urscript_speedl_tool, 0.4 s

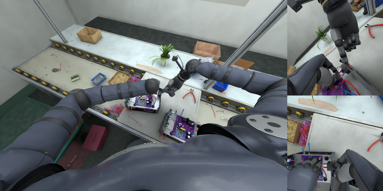R 130 526 339, -71 52 -48, 27 82 50, 0, tips 14 38 123, 19 49 125, 6 44 68, -10 41 61, -21 40 55. L 68 546 353, -8 100 4, -35 0 -94, 0, tips 15 -38 124, 17 -50 125, 6 -43 65, -10 -40 58, -21 -40 53. Base. Head -13 60. Camera 730, 0 86 51, 100 0 0

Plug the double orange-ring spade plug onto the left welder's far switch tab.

speedl(in_tool([0.003, -0.001, 0.004, 0.00, 0.00, 0.00]), a=5) # right
rq_move(255) # right
set_thumb([0.000, 0.000, 0.000]) # right
set_index([0.000, 0.000, 0.000]) # right
set_middle([0.000, 0.000, 0.000]) # right
set_ring([0.000, 0.000, 0.000]) # right
set_little([0.000, 0.000, 0.000]) # right
speedl(in_tool([0.010, -0.006, 0.000, 0.00, 0.00, -0.01]), a=5) # left
rq_move(255) # left
set_thumb([-0.001, -0.003, -0.002]) # left
set_index([0.000, 0.000, 0.000]) # left
set_middle([0.000, -0.003, -0.002]) # left
set_ring([0.000, -0.002, -0.005]) # left
set_little([-0.001, -0.004, -0.005]) # left
set_base([0.000, 0.000, 0.000])
set_head([0.00, 0.00])
